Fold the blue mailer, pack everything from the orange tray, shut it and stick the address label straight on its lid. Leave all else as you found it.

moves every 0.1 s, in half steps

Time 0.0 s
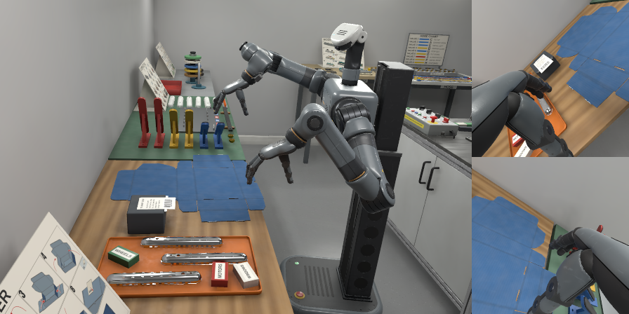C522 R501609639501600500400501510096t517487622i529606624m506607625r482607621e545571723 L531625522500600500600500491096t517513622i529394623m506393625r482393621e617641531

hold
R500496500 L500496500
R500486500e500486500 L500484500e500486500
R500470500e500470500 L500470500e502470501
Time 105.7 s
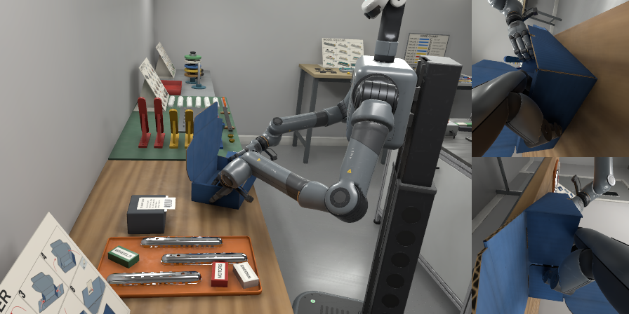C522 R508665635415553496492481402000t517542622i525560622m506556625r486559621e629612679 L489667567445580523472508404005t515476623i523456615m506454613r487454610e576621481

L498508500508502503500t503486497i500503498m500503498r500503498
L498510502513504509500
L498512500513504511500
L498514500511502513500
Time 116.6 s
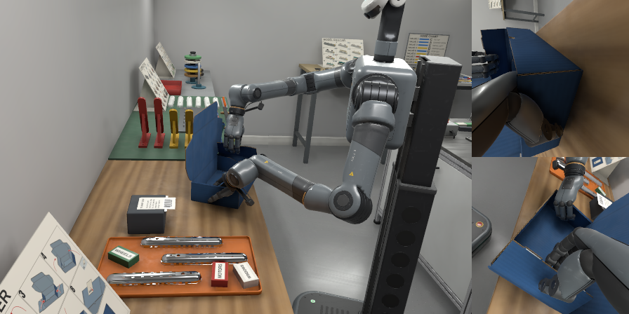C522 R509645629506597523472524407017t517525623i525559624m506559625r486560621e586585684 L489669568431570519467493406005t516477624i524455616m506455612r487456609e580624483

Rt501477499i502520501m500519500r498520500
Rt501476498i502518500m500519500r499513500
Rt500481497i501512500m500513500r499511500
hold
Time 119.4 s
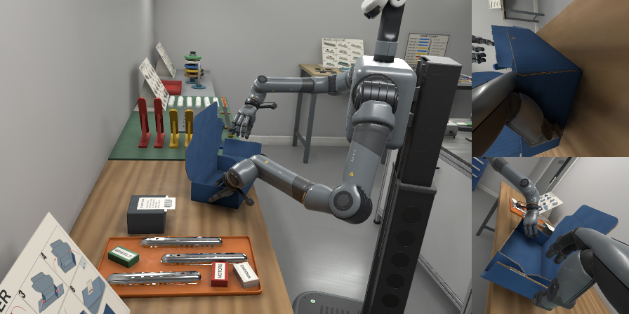C522 R517638656481591463461458418060t517507624i527584625m506584625r484584621e618588694 L489669568431570519467493406005t516477624i524455616m506455612r487456609e580624483

R521532567471512512500
R518534561473512514500
R511524537485508509500
hold
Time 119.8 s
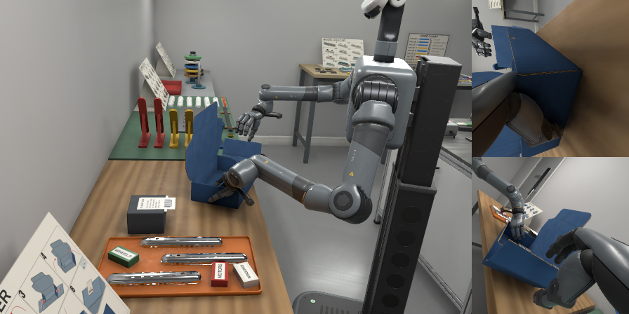C522 R521643668469581450459441430058t517509624i527584625m506584625r484584621e624596691 L489669568431570519467492406005t516477624i524455616m506455612r487456609e580624483

hold
R498500498500500498500
R498506500e498494502
R506530504498502500500
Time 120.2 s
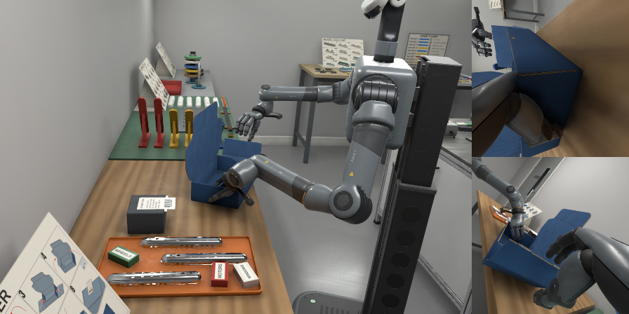C522 R521644667470581449459441430058t517509624i527584625m506584625r484584621e623595691 L489669568431570519467493406005t516477624i524455616m506455612r487456609e580624483

R512552501496504502500
R503552482492500503500
R487536463488490505500
R474512448487482509500
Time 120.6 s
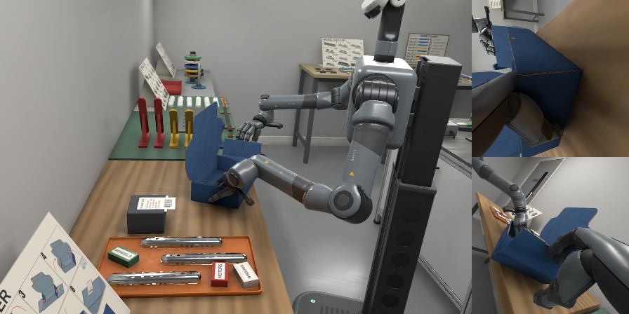C522 R522652665468578446460437433058t517509624i527584625m506584625r484584621e621602687 L489669568431570519467492406005t516477624i524455616m506455612r487456609e580624483

R472496440485478509500
R472488436486478507500e446516480
R471490434488480505500e451512481
R473498434490486503500e460516479
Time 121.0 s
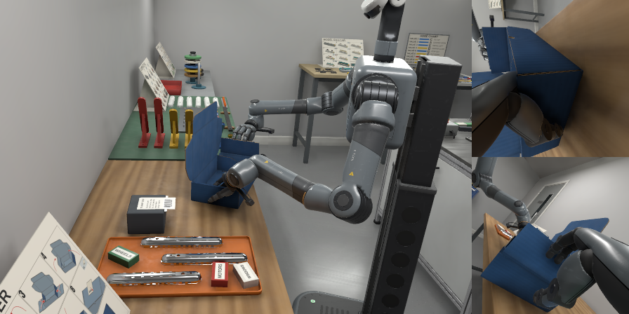C522 R516651652473569433475428435058t517509624i527583625m506584625r484584621e610606682 L489669568431570519467493406005t516477624i524455616m506455612r487456609e580624483

R475508434492492503500e470518476
R480518435496496500500
R482524443
R488518465500500500500
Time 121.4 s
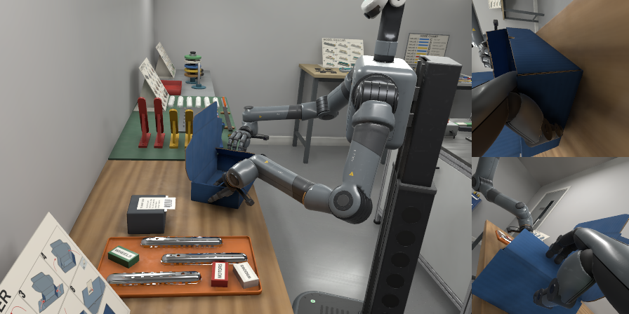C522 R511654636476566428479425438058t517509624i527584625m506584624r484584621e605610677 L489669568431570519467493406005t516477624i524455616m506455612r487456609e580624483

hold
R498502498
hold
R498502498t500502500i500497500m500497500r500497500
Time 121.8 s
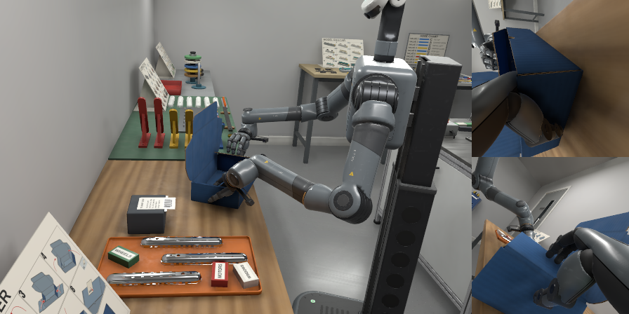C522 R511655634476566428479425438058t517509624i527584625m506584624r484584621e604611676 L489669568431570519467493406005t516477624i524455616m506455612r487456609e580624483

R493506492510500497500t500504500i500495500m500495500r500495500
R491512487520500493500t500504500
R493512488527498490500t500504500i500495500m500495500r500495500
R495512492529498490500t500500499i500499500m500500501r500495500
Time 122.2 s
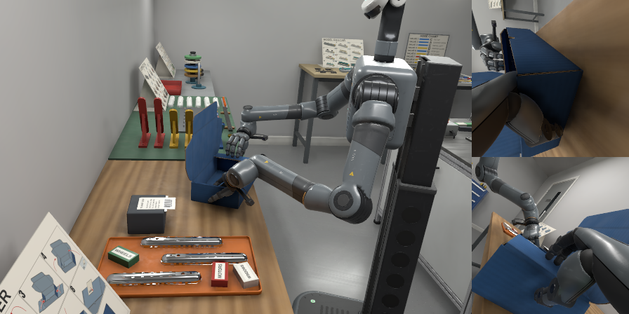C522 R510656633479575437477434429051t517512624i526579625m506580624r485579621e604609678 L489669568431570519467492406005t516477624i524455616m506455612r487456609e580624483

R495514492529500490500t500505500i500497500m500499500
R496514494529500490500e493472520
R496512496529498490500t500507500i500496500m500497500r500497500e489470519
R496512496530498492500i500495500m500496500r500496500e489472517
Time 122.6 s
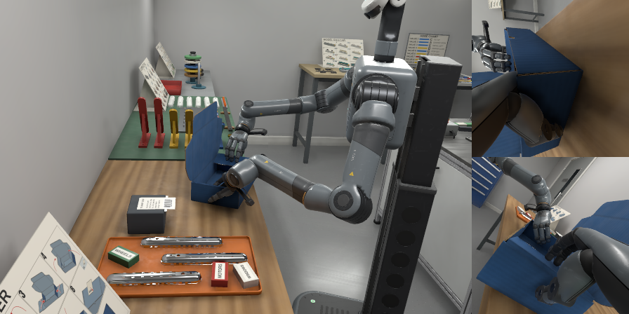C522 R510659633486588454474452416045t517517624i526577625m506579625r485575621e603603682 L489669568431570519467493406005t516477624i524455616m506455612r487456609e580624483

R498514496530500492500t500505499i500495499r500496500
R498514498529500490500t500505499i500495499m500496499r500496500
R498512498529498490500t500505500r500496500
R498512498530498492500i500497500m500497500r500498499
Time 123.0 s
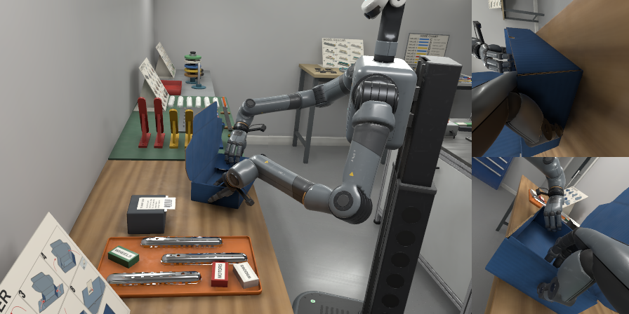C522 R510661633492596475472473408035t517521623i526572624m506574624r485570621e600598685 L489669568431570519467493406005t516477624i524455616m506455612r487456609e580624483

R498512498530500492500i500497500r500498499
R498510500528500492500t500503499i500497500m500497500
R498508500528500492500t500504499i500497500m500497500
R496508500526500492500i500497500
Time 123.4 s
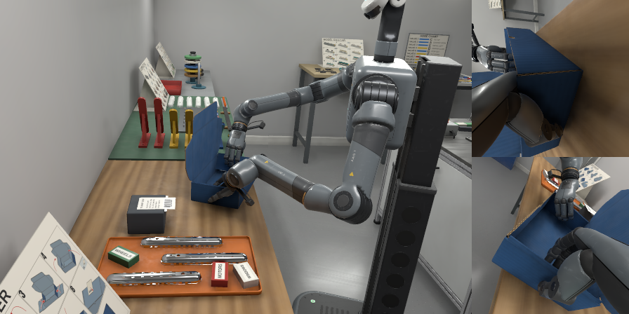C522 R510663633498600495472495404029t517524623i526569624m506571624r486568620e596594685 L489669568431570519467493406005t516477624i524455616m506455612r487456609e580624483

R496508500522500495500m500498500
R496508498520500499500t500502500i500497500
R496510498518500505500t500503500m500498500
R498514500517500509500
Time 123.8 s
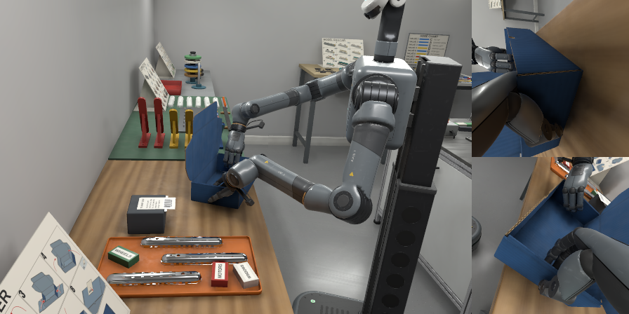C522 R510664633499599510471510405025t517526623i525567624m506569624r486568620e593592685 L489669568431570519467493406005t516477624i524455616m506455612r487456609e580624483

R500516502513500513500t501505500i500497500m500498500
R500520504509500519500t501506499i500496500
R502520506504500526500t501507499m500498500e533504512
R502520506502500528500t500508498i500495499
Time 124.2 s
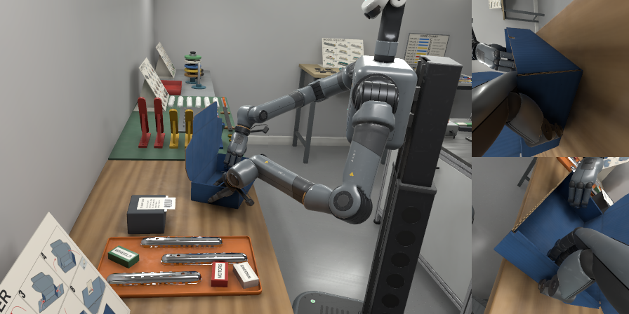C522 R509666634488598517470513405023t517527623i525567624m506567624r486568620e597593687 L489669568431570519467493406005t516477624i524455616m506455612r487456609e580624483

R502520506500498528500t500508498i500494499
R502518504500496526500t501508498m500499499
R500514504499498518500t501511497i499493498m500497499
Rt502511497i499492498m500497499r500499500
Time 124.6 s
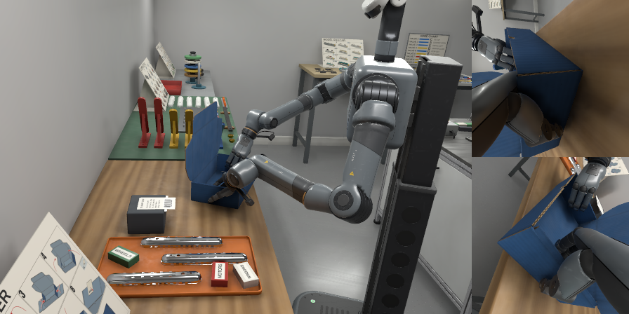C522 R510668634468593517469506405020t516529622i525565624m506565623r486568620e605594688 L489669568431570519467493406005t516477624i524455616m506455612r487456609e580624483

Rt502512497
Rt502513497i499492498m500498500
Rt502514497i499491498r500499500
Rt503514496i499493500m500492501r501492501
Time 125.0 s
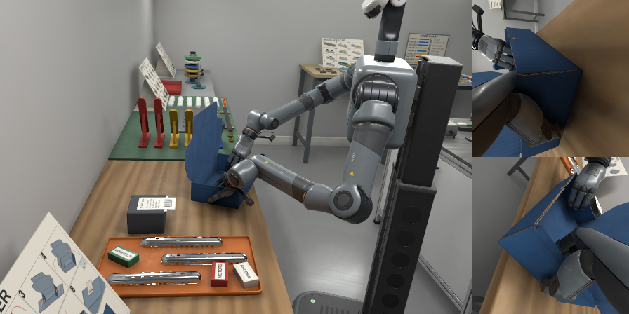C522 R510668634467593517469506405018t516530622i525564624m506564624r486567620e605594688 L489669568431570519467493406005t516477624i524455616m506455612r487456609e580624483

Ri499486495m500486493r501486495
Rt503514496r501486494
Ri499488495m500490493r501487493
Rt503516496i499491497m500493496r501487493
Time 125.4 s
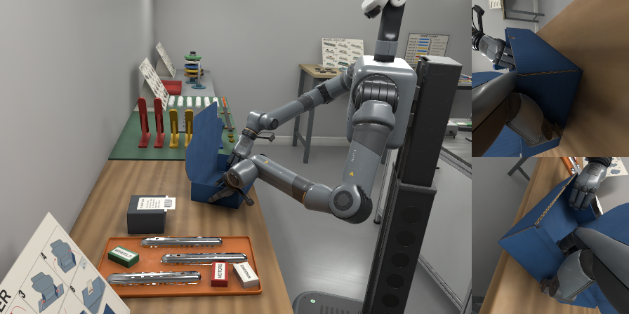C522 R510668634467593517470506405014t516528622i525560623m506559622r487555617e605595688 L489669568431570519467493406005t516477624i524455616m506455612r487456609e580624483

Rr501487493
Rm500495497
Rr501488493
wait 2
R498508504497500514500
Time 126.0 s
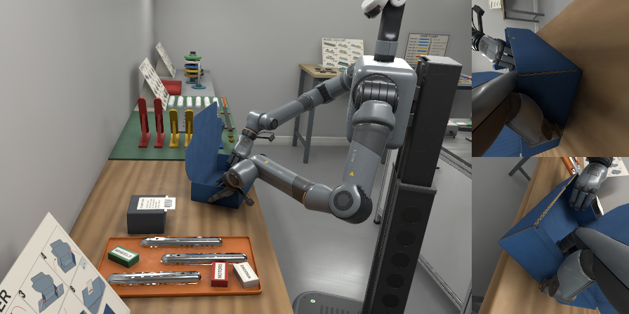C522 R509668634466593517470506405014t516527623i525559623m506558621r487554616e605595688 L489669568431570519467493406005t516477624i524455616m506455612r487456609e580624483

R498508502492498531500
R500508504490496535500
R500510506488496533500i499492497
R500510506490496531500i499491496
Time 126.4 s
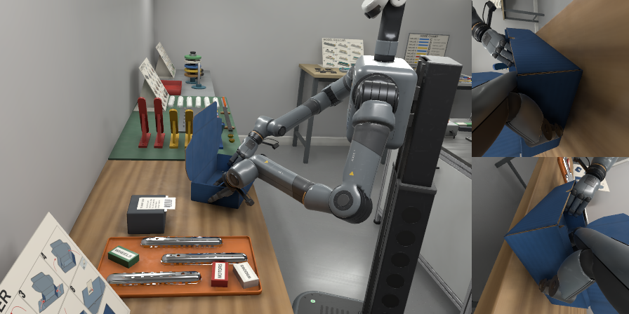C522 R510668634445583510473494404013t516527623i525558622m506557620r487553616e613597689 L489669568431570519467493406005t516477624i524455616m506455612r487456609e580624483

R498510506492494531500
R496512506496496526500i499491496
R496514504498498522500
R496516504501498518500i499491497
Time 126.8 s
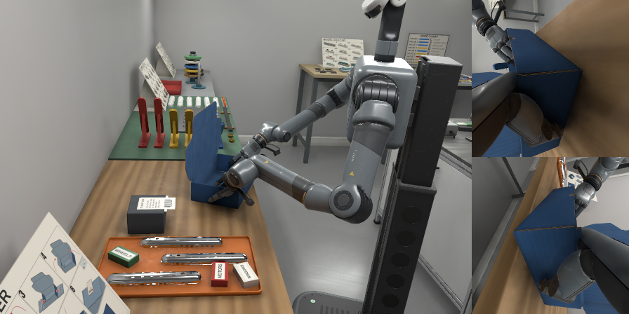C522 R509668634432573506478488403013t517527623i524556621m506556620r487553616e618599689 L489669568431570519467493406005t516477624i524455616m506455612r487456609e580624483

R496520504503500516500
R496524504503500518500
R496530506503500520500
R498534506504498522500i499492497m500497498
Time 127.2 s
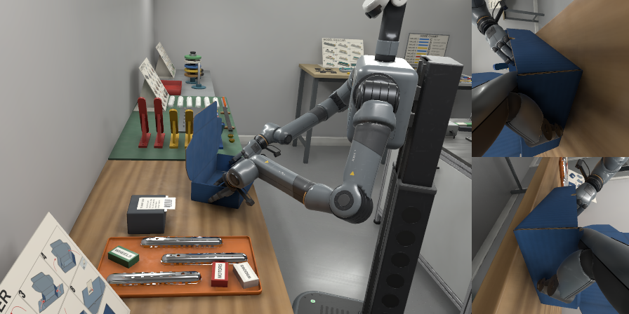C522 R509668633428569509478489403011t519526623i524554621m506554619r487551615e621602687 L489669568431570519467493406005t516477624i524455616m506455612r487456609e580624483

R498538506505498522500i499491497m500494497
Ri499491496m500493496
Ri499492496m500493495
Ri499493496m500494495r501492494
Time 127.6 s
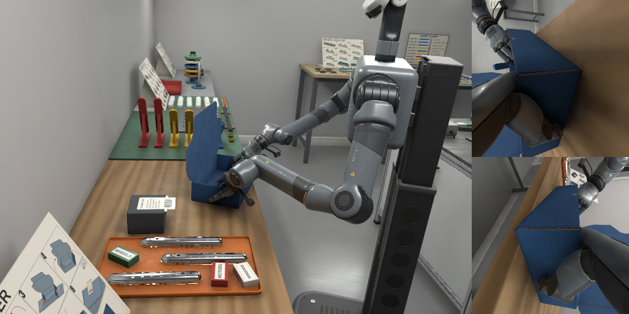C522 R509668633428568510478491403005t520526623i524547619m506549616r487549614e622604685 L489669568431570519467493406005t516477624i524455616m506455612r487456609e580624483

Ri499493496m500494496r501491494
hold
R501536508
R501534508499498514500
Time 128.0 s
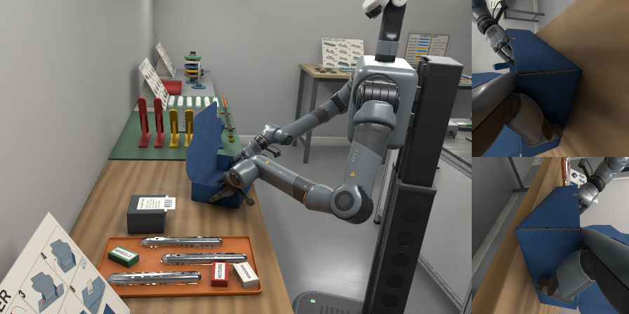C522 R509668633428569510478491403005t519525624i524546619m506548615r487548613e622604685 L489669568431570519467493406005t516477624i524455616m506455612r487456609e580624483

R498526506496500500500
R498518504493502488500
R496510500493504480500i499492496
R496504500493504480500i499491495
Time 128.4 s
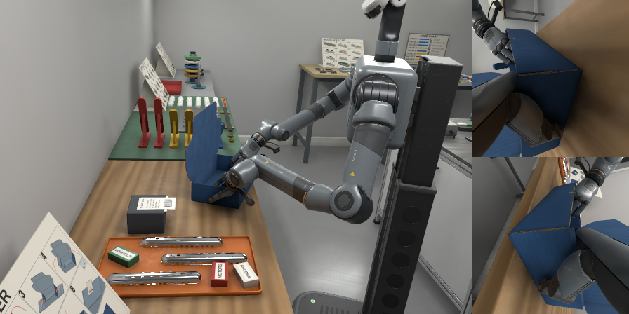C522 R509668633439578509475492404005t517525624i523546618m506547615r487547612e618601687 L489669568431570519467493406005t516477624i524455616m506455612r487456609e580624483

R498506500493502488500
Ri499491495
Rt503521495m500497498r500494497
R498508502i499491494
Ri500497497m500492492r501489491
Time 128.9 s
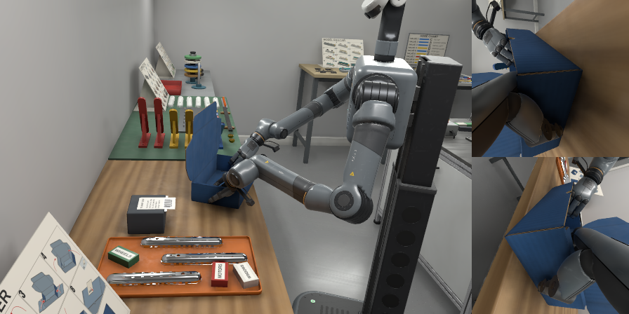C522 R509668633441580509474491404005t517524624i523545618m506547614r487547612e616599688 L489669568431570519467493406005t516477624i524455616m506455612r487456609e580624483

Ri500498497m500489490
Ri500497497
Ri500495496m500489490r501489491
Ri499493494
Ri499491493
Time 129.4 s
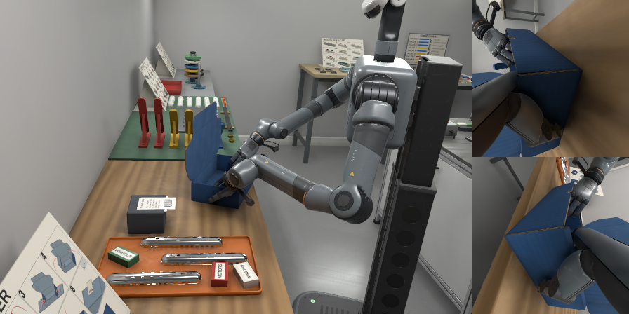C522 R509668633441580509475492404005t517523624i523544616m506545613r487546610e615599688 L489669568431570519467493406005t516477624i524455616m506455612r487456609e580624483

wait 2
Ri500493495m500493495r501491494
Ri499491493m500490491r501490492
Ri499489492m500489490r501489491
Ri499488491
hold
R500506504496500502500t502514497i500497498m500497498r500497498
R500508504495498508500
R498510504495498514500
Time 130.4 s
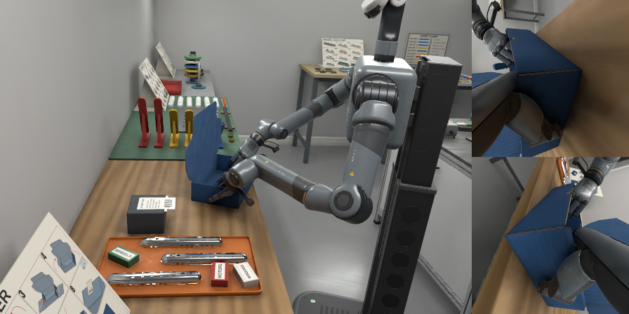C522 R509668633439579508476490404005t517523624i523544616m506545613r487546610e616599688 L489669568431570519467493406005t516477624i524455616m506455612r487456609e580624483

R498514502497498518500
R498516502499498518500t501513498
R498518502501498516500t501510499
R498520502503500514500
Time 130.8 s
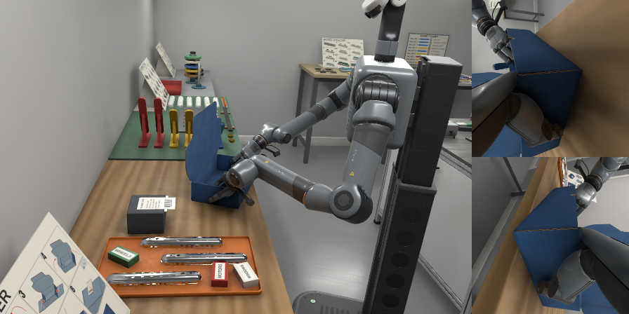C522 R509668633431572507478488403006t517522624i523544615m506546613r487546611e620602687 L489669568431570519467493406005t516477624i524455616m506455612r487456609e580624483

R498524504503500516500
R498528504503498518500
R500532506505498518500
R500536506505500518500
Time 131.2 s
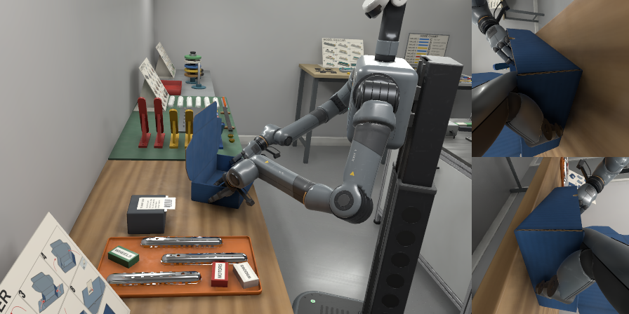C522 R508668632426567509479490403007t518521624i523543615m506544613r487545610e622605685 L489669568431570519467493406005t516477624i524455616m506455612r487456609e580624483

R500536506503500518500
R500536506
hold
R500536506
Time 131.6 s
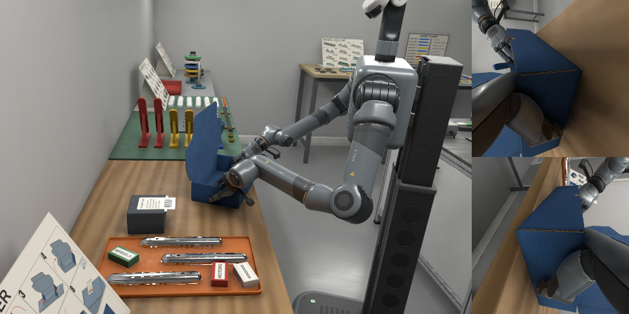C522 R508668632426567510478490403006t518521624i523543615m506544613r487545610e623606684 L489669568431570519467493406005t516477624i524455616m506455612r487456609e580624483

R500536506501498518500
hold
hold
hold
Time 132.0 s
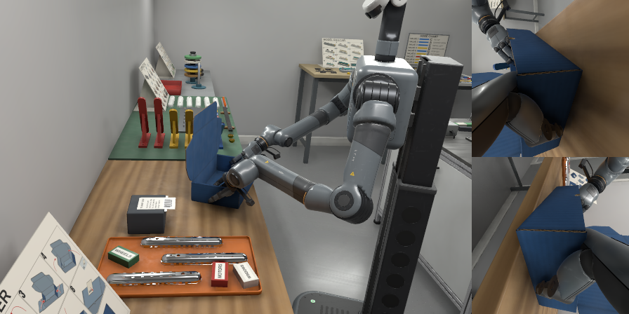C522 R508669632426566510479490403006t518520624i523543615m506544613r487545610e623606684 L489669568431570519467493406005t516477624i524455616m506455612r487456609e580624483

R500520504501498508500 L496508500
R498510500500500502500 L498506498
R496506494498498506500 L500506494502498498500
R495504488499496510500 L503506486502496500500
